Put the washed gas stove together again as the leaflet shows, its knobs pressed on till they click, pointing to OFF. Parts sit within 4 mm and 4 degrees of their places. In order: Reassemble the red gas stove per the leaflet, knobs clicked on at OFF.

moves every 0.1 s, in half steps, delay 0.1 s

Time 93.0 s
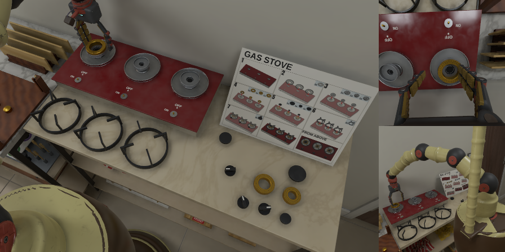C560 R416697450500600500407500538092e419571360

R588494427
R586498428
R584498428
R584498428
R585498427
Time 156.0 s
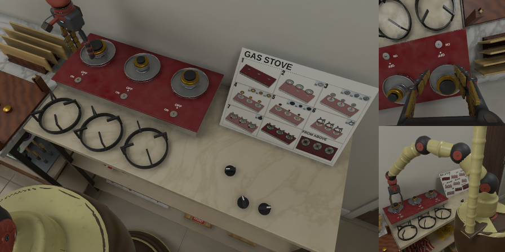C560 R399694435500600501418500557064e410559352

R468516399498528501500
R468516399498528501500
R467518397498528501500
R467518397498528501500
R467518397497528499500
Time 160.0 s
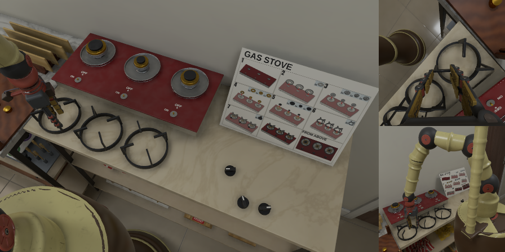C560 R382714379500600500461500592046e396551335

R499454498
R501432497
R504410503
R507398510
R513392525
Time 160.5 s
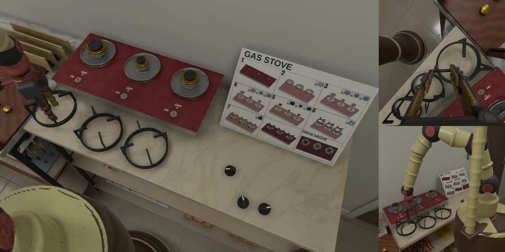C560 R382697380500600500461500592046e400538327

R520396537501502502500
R529410557
R537428573
R545458587
R548482597
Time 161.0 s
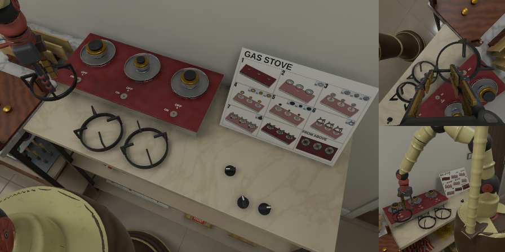C560 R390677397500600499462501592046e406532326

R551496598
R551496598
R550494596
R549494594
R550498593
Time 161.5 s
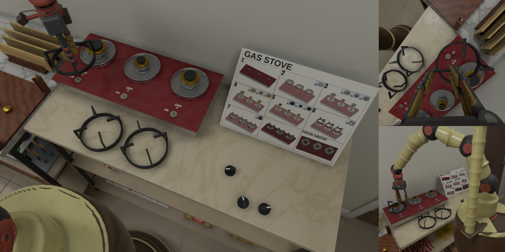C560 R403678424500600498462501592046e412544341

R549504594
R545516587
R537528573504502500500
R522534540
R507534510
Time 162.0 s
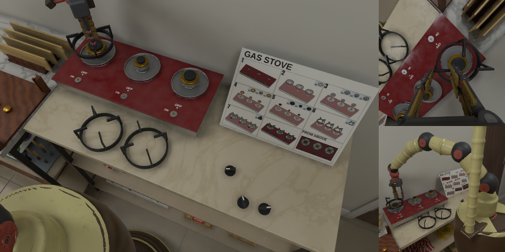C560 R413685445500600498463502593046e417561355

R500524496
R499516494
R501508497
R501506497503500501500
hold
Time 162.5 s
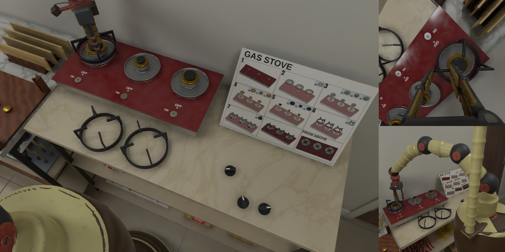C560 R413691445500600499463501593046e417564356

R501494497504500503500
hold
R502492495
hold
hold
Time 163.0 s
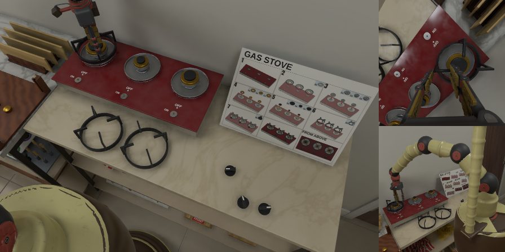C560 R413691445500600500463500593046e417563356

hold
R500504496
R502514495
R501520493503498501500
R501516497
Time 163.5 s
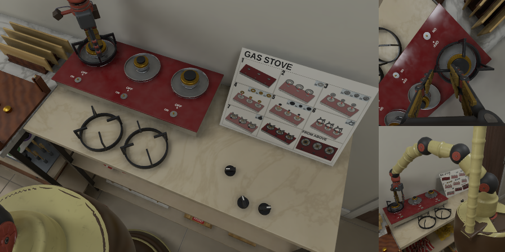C560 R413695444500600500462500592046e417565357

R501510497
R501506497
hold
hold
hold
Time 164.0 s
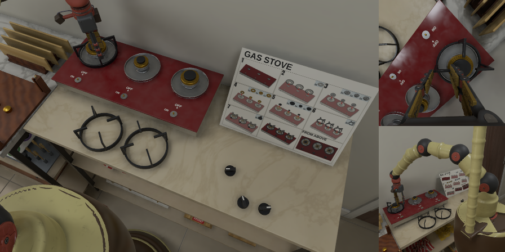C560 R413697445500600501462499592046e417567357

hold
hold
R501494497
hold
hold
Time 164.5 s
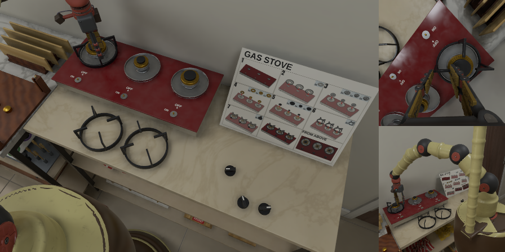C560 R413697445500600500462500592046e417567357

hold
hold
hold
hold
hold
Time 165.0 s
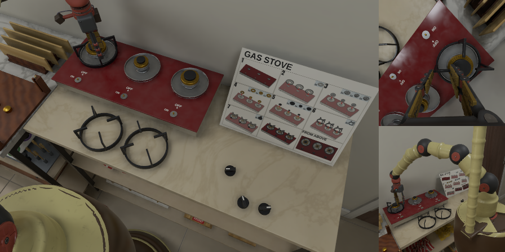C560 R413697445500600500462500592046e417567357

R500496496500500500515
R500496496500500500512
hold
R503496496
hold
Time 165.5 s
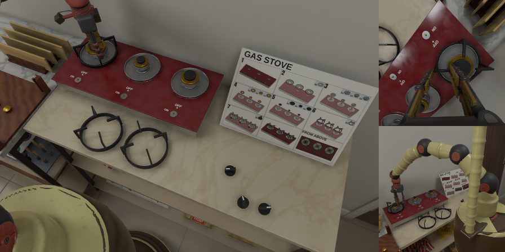C560 R413697445500600500462500592052e417567357

hold
R501492497
R502474495
R503458485500500500503
R507460453
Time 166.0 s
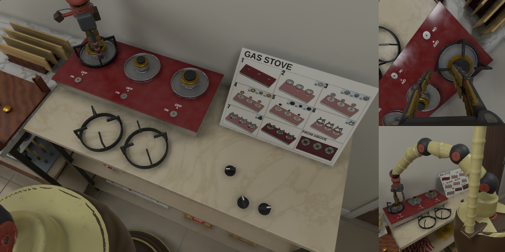C560 R413693444500600500462500592058e417564356

R513472418
R515486397
R516498391
R516512391
R516518391
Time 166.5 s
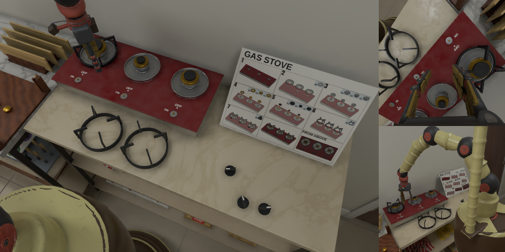C560 R417691418500600501462499592061e419548343

R514522392
R514524392
R516526391
R517526393499498498500
R517524393
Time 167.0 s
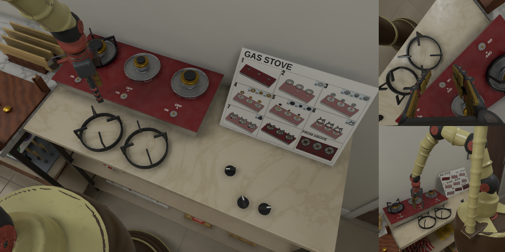C560 R421699390500600501461499592061e421541333

R514524392
R514524395498500501500
R514522404
R512516425
R508510448
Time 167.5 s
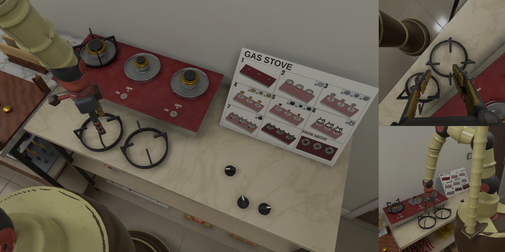C560 R425705365500600501461499592061e424539326

R505504472
hold
hold
hold
hold
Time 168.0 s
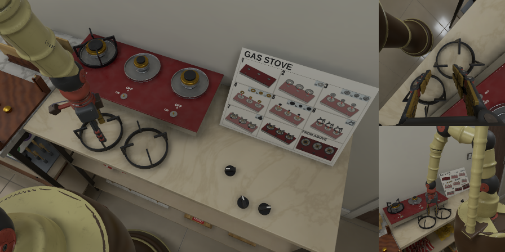C560 R425706362500600500461500592061e424539325

R499512494
R498526492
R498532492
R500530496500500500466
R500522496
